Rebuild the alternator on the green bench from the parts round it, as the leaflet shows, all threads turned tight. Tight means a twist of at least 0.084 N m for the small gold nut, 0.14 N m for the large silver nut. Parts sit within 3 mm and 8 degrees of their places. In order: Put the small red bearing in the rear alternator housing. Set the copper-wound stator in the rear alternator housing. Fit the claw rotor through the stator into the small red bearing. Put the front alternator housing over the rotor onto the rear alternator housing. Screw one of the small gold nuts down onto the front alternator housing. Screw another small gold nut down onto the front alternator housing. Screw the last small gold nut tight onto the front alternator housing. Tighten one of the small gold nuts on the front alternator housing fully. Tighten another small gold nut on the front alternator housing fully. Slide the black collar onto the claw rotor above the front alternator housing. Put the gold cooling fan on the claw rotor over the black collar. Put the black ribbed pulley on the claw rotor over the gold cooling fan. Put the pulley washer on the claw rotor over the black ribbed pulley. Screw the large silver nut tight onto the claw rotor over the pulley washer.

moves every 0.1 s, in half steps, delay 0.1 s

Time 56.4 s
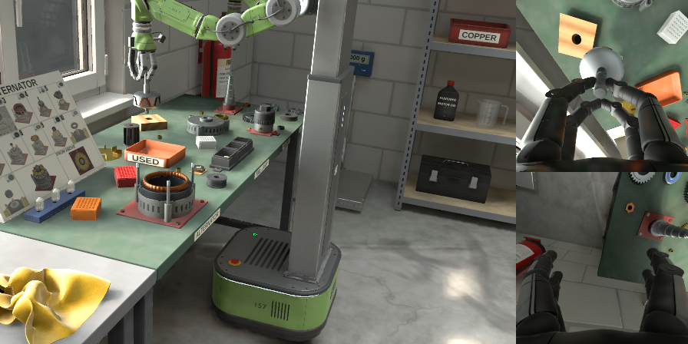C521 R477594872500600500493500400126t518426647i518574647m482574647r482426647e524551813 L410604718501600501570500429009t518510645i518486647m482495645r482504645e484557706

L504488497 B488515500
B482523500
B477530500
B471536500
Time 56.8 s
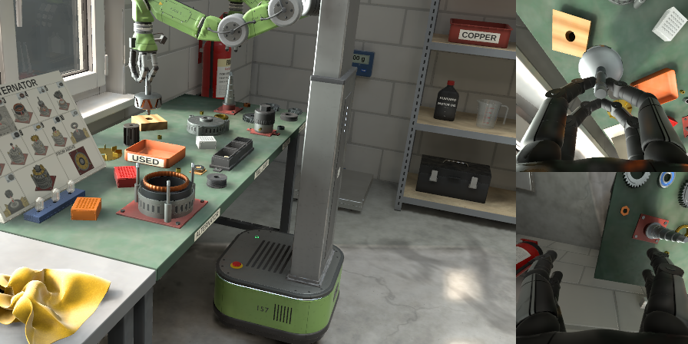C521 R480595864500600499493499400126t518426647i518574647m482574647r482426647e528551802 L413604710501600500570500429009t518510645i518485647m482495645r482504645e489557695

B467541499
B464546499
B461549499
L502490500 B459551500
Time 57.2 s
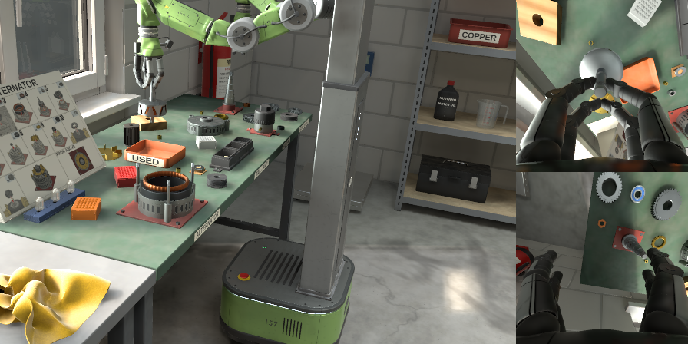C521 R489594841500600500492500400126t518426647i518574647m482574647r482426647e537551779 L422604687501600501570500428009t518510645i518485647m482495645r482504645e498557671

B458552500
B459553499
B460551499
B461548500
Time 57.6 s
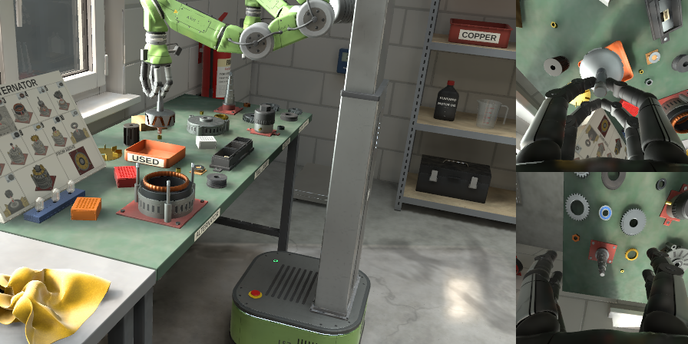C521 R500594813500600500492500400126t518426647i518574647m482574647r482426647e548551751 L433604659501600501570500428009t518510645i518486647m482495645r482504645e508557644

B464545500
L503486505502500500500 B468540499
B473534499
B478528500
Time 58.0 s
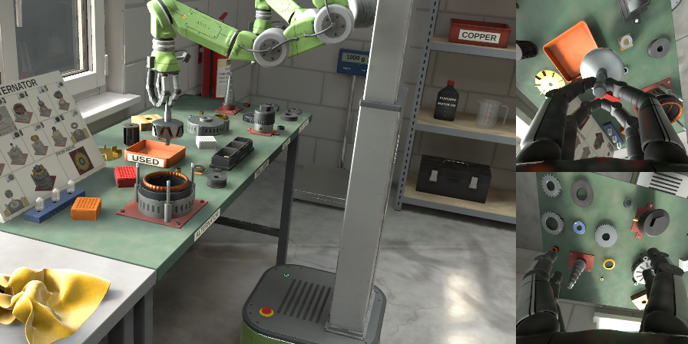C521 R509594790500600500492500400126t518426647i518574647m482574647r482426647e556551730 L441604636501600501570501428009t518510645i518486647m482495645r482504645e516557622

B483522500
B489514500
B495506500
hold
